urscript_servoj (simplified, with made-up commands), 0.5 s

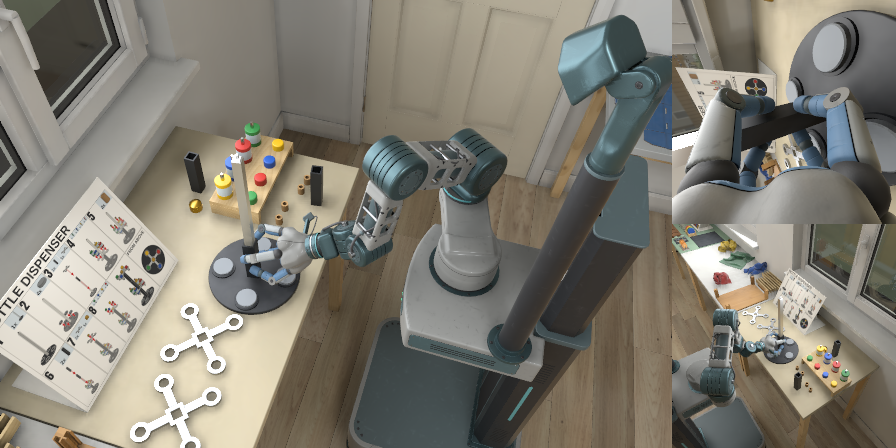R joints 76 -129 55 122 52 -38 -72, 547 65 82, 88 14 -45, -42 67 -62, 40, tips 0 -29 156, 30 0 156, 0 29 156, -30 0 156. Torso joints 583. Base. Camera 136 819 1281, 16 -60 -78, -96 -29 2
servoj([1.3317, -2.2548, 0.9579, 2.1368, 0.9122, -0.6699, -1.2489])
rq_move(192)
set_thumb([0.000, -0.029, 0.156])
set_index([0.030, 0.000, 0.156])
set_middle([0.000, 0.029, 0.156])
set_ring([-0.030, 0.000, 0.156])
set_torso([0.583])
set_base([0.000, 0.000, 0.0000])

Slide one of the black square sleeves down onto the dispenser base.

servoj([1.3293, -2.2521, 0.9536, 2.1400, 0.9070, -0.6680, -1.2526])
rq_move(168)
set_thumb([0.000, -0.040, 0.157])
set_index([0.041, 0.000, 0.157])
set_middle([0.000, 0.041, 0.157])
set_ring([-0.041, 0.000, 0.157])
